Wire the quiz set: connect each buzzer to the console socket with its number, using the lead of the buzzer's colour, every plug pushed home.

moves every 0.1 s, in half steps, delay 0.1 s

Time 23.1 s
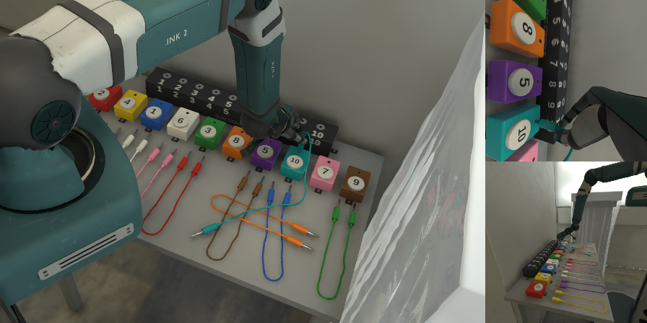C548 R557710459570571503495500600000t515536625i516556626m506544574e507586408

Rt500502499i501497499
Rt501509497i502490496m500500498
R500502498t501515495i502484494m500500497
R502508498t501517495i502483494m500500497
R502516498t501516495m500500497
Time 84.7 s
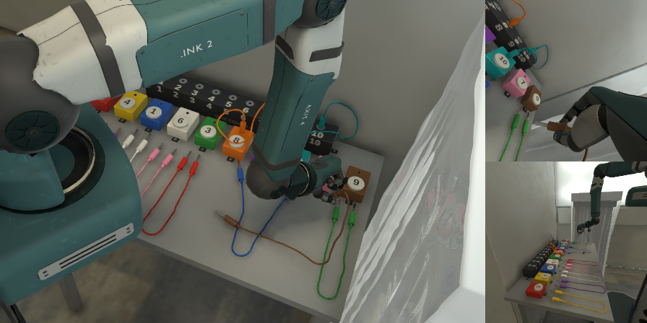C548 R569697405554584494556469577002t515535624i517558625m507545563e525571383

R571516603467466482500
R565514603471470483500
R559514603477472485500
R545518594485480489500
R530524581494486494500
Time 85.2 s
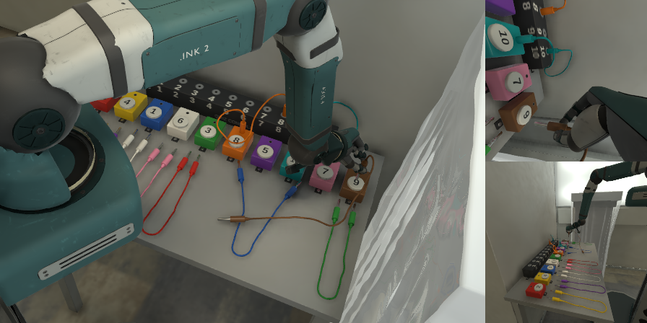C548 R589701431569571489527488596002t515535624i517558625m507545563e522581391

R515534555498492498500
R503538530
R497526512
hold
hold
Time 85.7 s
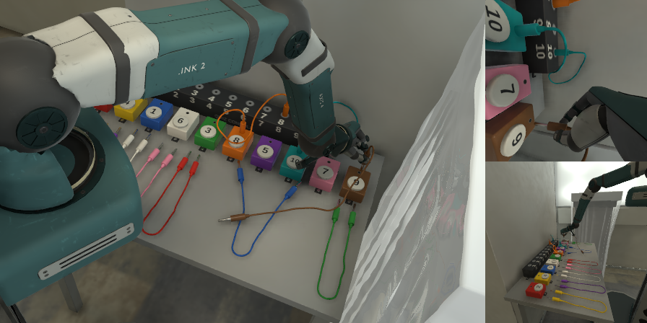C548 R594708443572569492520491598002t515535624i517558625m507545563e519594394

R498500502
hold
hold
R500504502502500502500
R502508504502502502500
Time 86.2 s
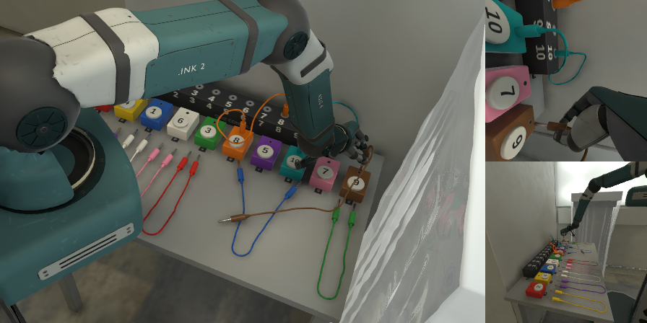C548 R593708444572569492520491598002t515535624i517558625m507545563e519594394

R502510502
R500510500
R500512500
R500512500
R500508500
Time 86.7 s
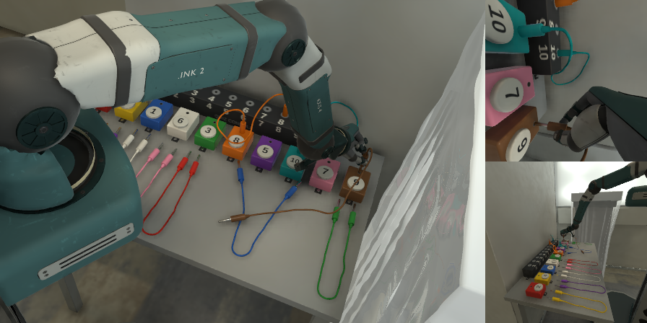C548 R593711444571570492521490597002t515535624i517558625m507545563e519597394

hold
hold
hold
R500502500502500500500t502521492i503480491
R500504500t502522491i503479490
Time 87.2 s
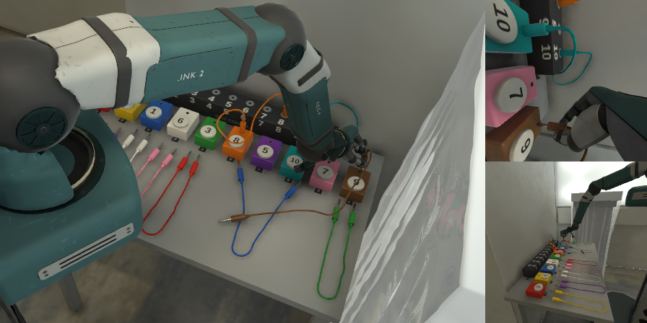C548 R594712444571570492521490597002t515535624i517558625m507545563e519599394

R498508500t502523491i503478490
R498512500
R498516498500500500500
R500518498t504523491
hold
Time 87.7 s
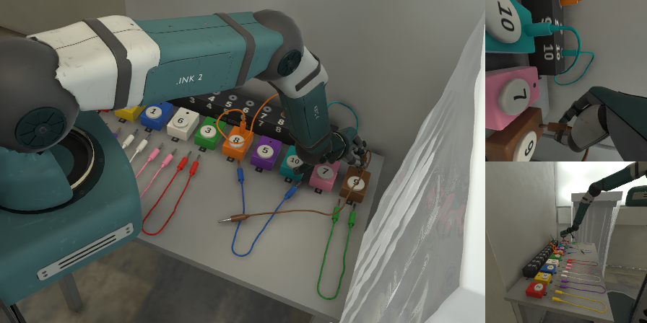C548 R594714445572569493521488597002t514535624i518558625m507545563e518601394

hold
hold
Rt506523491
hold
Rt506522492
